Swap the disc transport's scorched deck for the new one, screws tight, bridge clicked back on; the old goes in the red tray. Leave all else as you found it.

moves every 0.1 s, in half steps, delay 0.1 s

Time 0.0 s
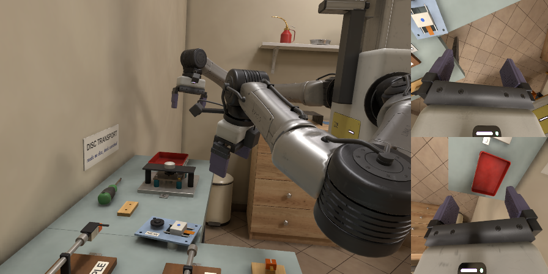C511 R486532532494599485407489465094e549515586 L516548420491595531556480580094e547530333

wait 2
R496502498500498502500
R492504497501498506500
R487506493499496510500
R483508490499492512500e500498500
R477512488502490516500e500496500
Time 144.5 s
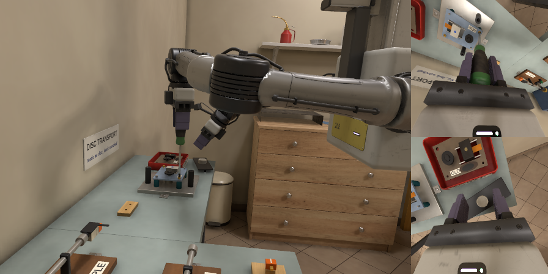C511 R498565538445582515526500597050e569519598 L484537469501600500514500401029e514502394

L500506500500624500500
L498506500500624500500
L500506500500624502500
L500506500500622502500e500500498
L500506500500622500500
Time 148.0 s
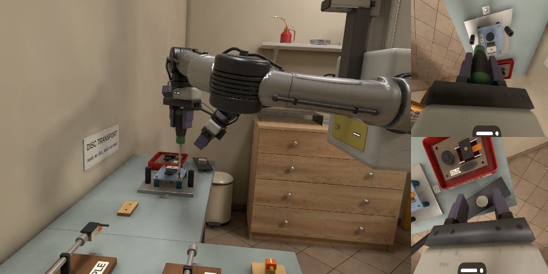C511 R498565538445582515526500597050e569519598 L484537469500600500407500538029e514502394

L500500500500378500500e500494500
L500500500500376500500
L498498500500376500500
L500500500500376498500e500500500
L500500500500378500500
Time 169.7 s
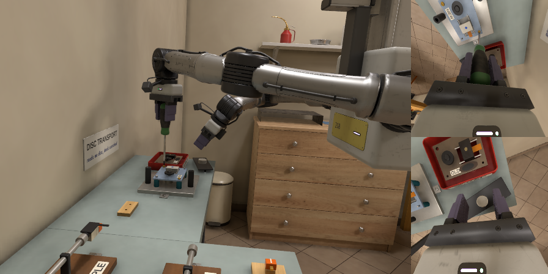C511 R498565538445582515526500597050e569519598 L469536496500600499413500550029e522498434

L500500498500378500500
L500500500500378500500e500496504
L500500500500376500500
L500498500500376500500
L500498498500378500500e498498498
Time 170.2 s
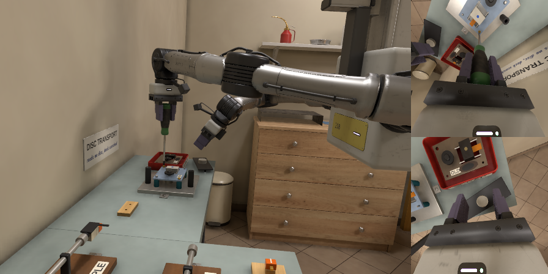C511 R498565538445582515526500597050e569519598 L470536496500600499417500444029e522498434

L500500498500378500500
L500500500500376500500
L500500500500376500500e500498498
L500500500500376500500
L500500500500380500500
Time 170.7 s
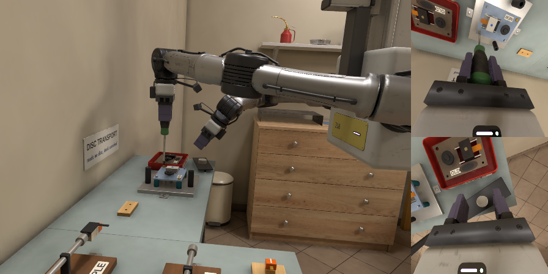C511 R498565538445582515526500597050e569519598 L470536496501600500515500401029e522498434

L502502500502394500500e496496492
L502504500500414500500
L500506498500448500500
L500508500500488500500
L500506500500546500500
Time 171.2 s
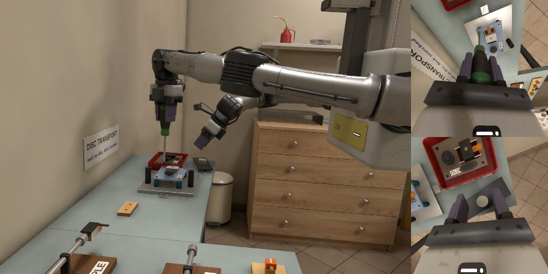C511 R498565538445582515526500597050e569519598 L470537496500600501583500445029e522498433

L500506500500594500500
L500506500500618500500
L500506500500622500500e500500504
L498506500500622500500
L498506500500624500500
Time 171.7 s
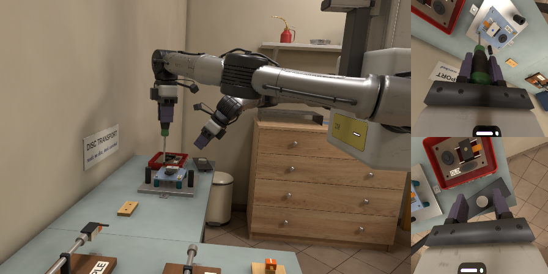C511 R498565538445582515526500597050e569519598 L470537496501600500523500403029e522498433

L500506502500624500500
L500506502502624500500e500500504
L500506502502622500500
L500506502502622500500
L502506502500624502500
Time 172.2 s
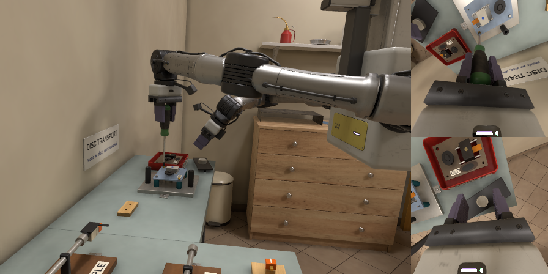C511 R498565537445582515526500597050e569519598 L469537496501600499424501435029e522498434

L502506502502624500500
L500506502502624500500e498500496
L500506502502624500500
L502506502500624500500
L502506502500624500500
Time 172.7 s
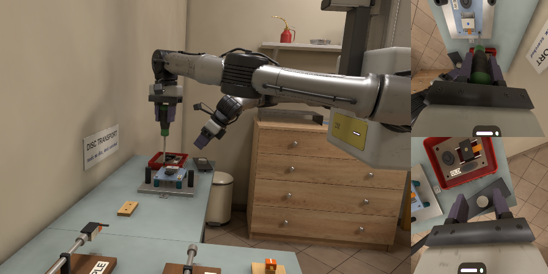C511 R498565537445582515526500597050e569519598 L469537496500600499408500538029e522499434

L500506502502622500500
L500506500502622498500e500498494
L502506500502624500500
L502506502500624500500
L502506502500624500500
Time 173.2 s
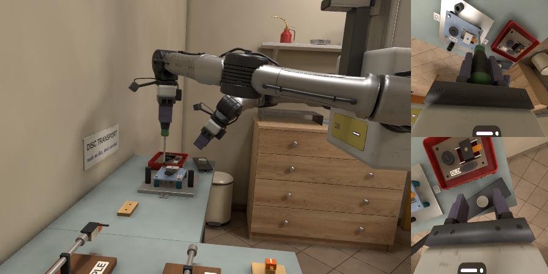C511 R498565538445582515526500597050e569519598 L470537496499600500492500600029e522499433

L500506500500616500500
L500506500502576500500
hold
L500506500
hold
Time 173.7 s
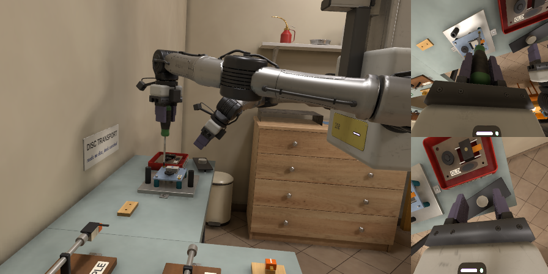C511 R498565537445582515526500597050e569519598 L470537496499600500563500577029e521500433

hold
L500500500500496500500
L500494500500484500500
L500492500500444500500e502488502
L500494500500402500500e502490502
L500498500500382500500
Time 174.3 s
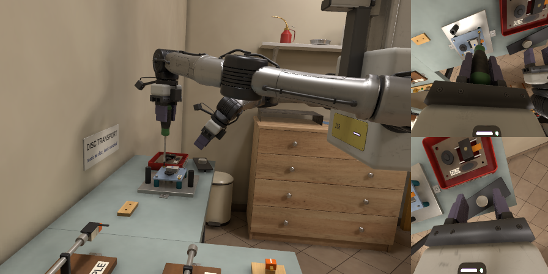C511 R498565538445582515526500597050e569519598 L470537496499600500548500588029e522499433

L500500502500378500500
L500500502500378500500e502498508
L500500500500376500500
L498500500500376500500
L500500500500378500500e502498502
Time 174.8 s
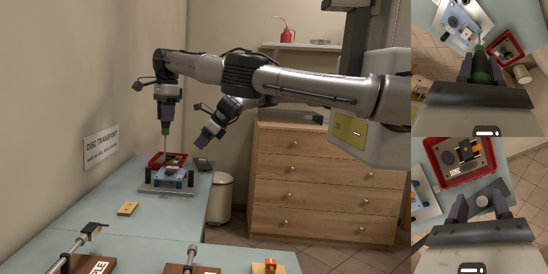C511 R498565538445582515526500597050e569519598 L470536496499600499444500583029e522498434

L500500500500378500500
L500500498500376500500
L500500500500376500500e500498504
L500500500500378500500
L500498500500378500500
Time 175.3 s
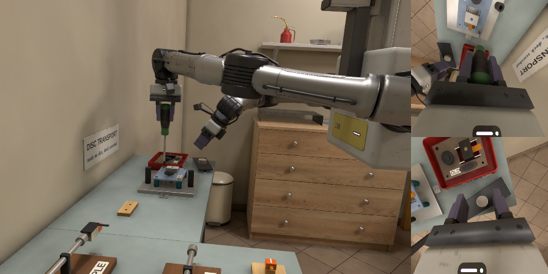C511 R498565538445582515526500597050e569519598 L470537496500600499401500485029e522498434

L500500498500376500500e498498498
L500500500500376500500
L500498500500376500500
L500500500500378500500e500496498
L500500500500378500500
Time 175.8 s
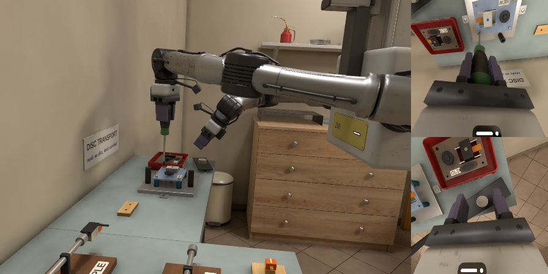C511 R498565538445582515526500597050e569519598 L470537496501600500471500404029e522498434

L500500500500378500500
L500500500500380500500
L500502498500392500500e498494494
L500504500500412500500
L500506500500448500500
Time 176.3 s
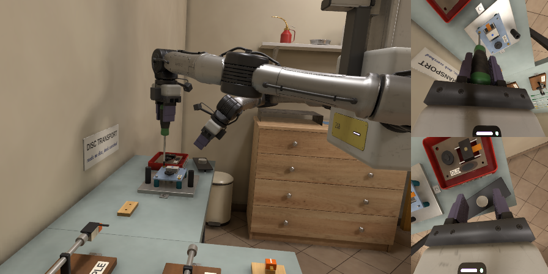C511 R498565538445582515526500597050e569519598 L470537496501600501570500428029e522498433

L500508500500490500500
L500506500502546500500
L500506500502594500500
L500506500500618500500
L500506500500622500500
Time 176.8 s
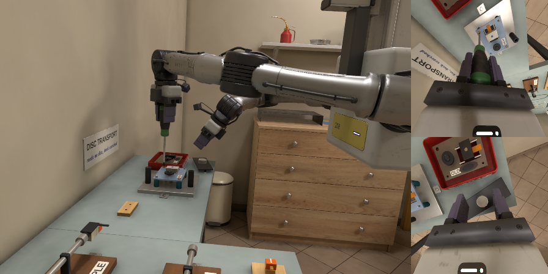C511 R498565538445582515526500597050e569519598 L470537496501600501562500422029e522498433

L500506500500622500500e502500500
L500506500502622500500
L500506500502624500500
L500506502500624500500
L500506502500624500500
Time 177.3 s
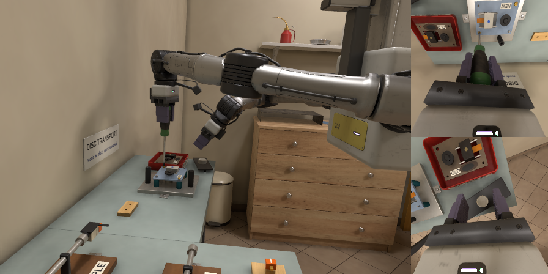C511 R498565537445582515526500597050e569519598 L469538495501600500459501409029e522499434

L500506502500622500500e502500502
L500506502502622500500
L502506502502624500500
L502506502502624500500
L500506502502624500500e498500496
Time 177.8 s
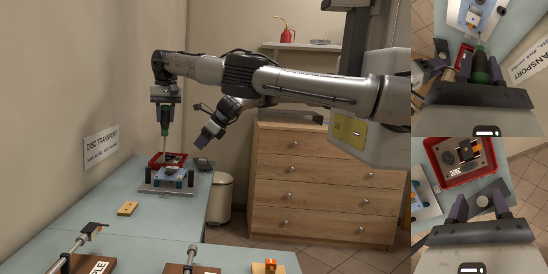C511 R498565537445582515526500597050e569519598 L469538496500600499400500495029e522499434

L500506502502624500500
L502506502502624500500
L502506502502624500500
L502506500502622500500e496502490
L502506500502622500500
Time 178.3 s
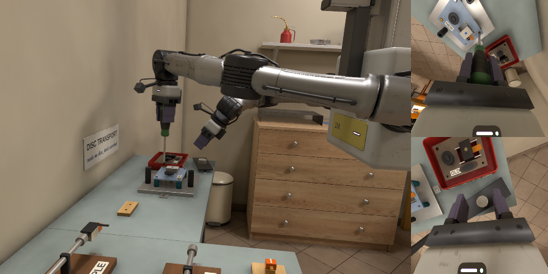C511 R498565538445582515526500597050e569519598 L470538496499600499451501587029e522499434

L502506500500624500500
L502506502500624500500
L500506500500616500500e498504496
L500506500502574500500
L500506500502530500500
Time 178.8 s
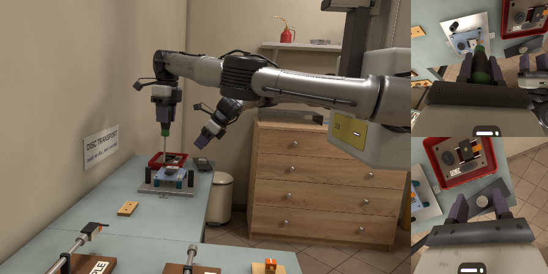C511 R498565538445582515526500597050e569519598 L470538496499600500553501585029e521499433

hold
L500506502500502500500
hold
hold
L500500500502496500500
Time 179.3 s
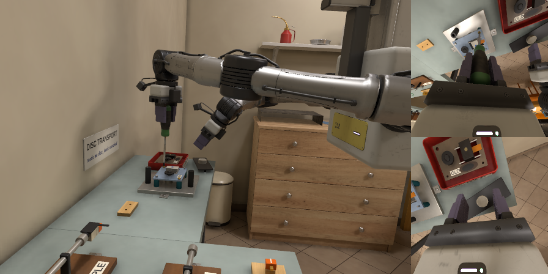C511 R498565538445582515526500597050e569519598 L470538496499600500563501577029e521499433

L500494500502482500500
L500494500500442500500
L500496500500402500500e502492500
L500498500500382500500
L500498500500378500500
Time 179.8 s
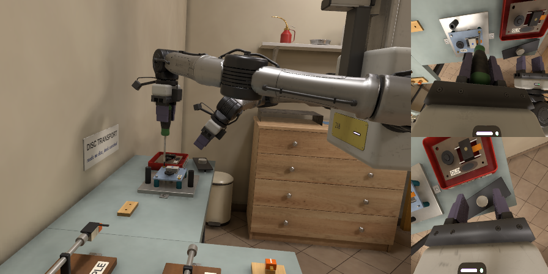C511 R498565538445582515526500597050e569519598 L470537496499600500529500596029e521499433

L500500500500378500500
L500500500500378500500e500496506
L500500500500378500500
L500500500500376500500
L500500500500376500500
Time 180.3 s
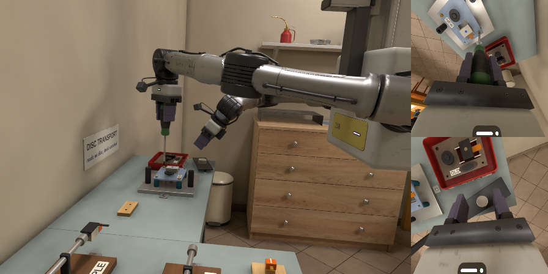C511 R498565538445582515526500597050e569519598 L470537496499600499427500568029e522498433

L500500500500378500500e500496506
L500500500500378500500
L498498500500376500500
L500500500500376500500
L500500500500378500500e500496500
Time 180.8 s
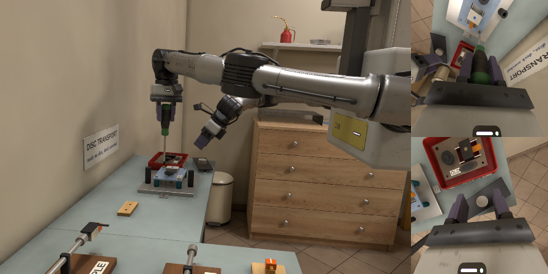C511 R498565538445582515526500597050e569519598 L469537496500600499407500463029e522498434

L500500500500378500500
L500498498500376500500
L500500500500376500500
L500500500500376500500e500494496
L500500500500378500500
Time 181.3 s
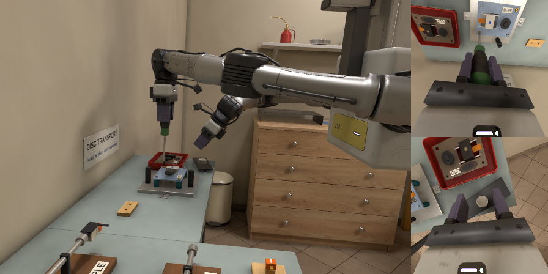C511 R498565538445582515526500597050e569519598 L470537496501600500492500400029e522498434

L500498500500380500500
L500502500500392500500
L500504500500412500500
L500508498500450500500
L500508500500490500500
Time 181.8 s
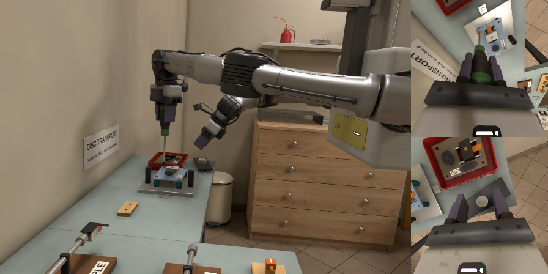C511 R498565538445582515526500597050e569519598 L470537496501600501579500439029e522498433

L500508500500546500500e502498496
L500508500500592500500e502498500
L500508500500616502500e498502502
L500508500500622502500e500504500
L500508500502624500500
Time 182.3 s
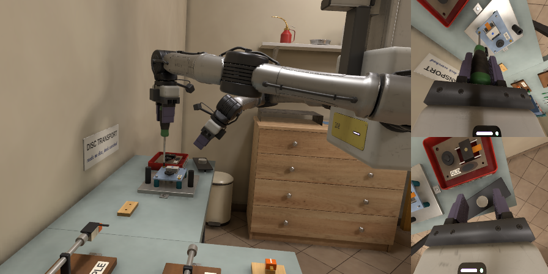C511 R498565538445582515526500597050e569519598 L470538496501600500544500410029e522498433

L500508500500624500500
L500508502500624502500
L500508502500622500500
L500508502502622500500e500502500
L500508502502624500500e500498498
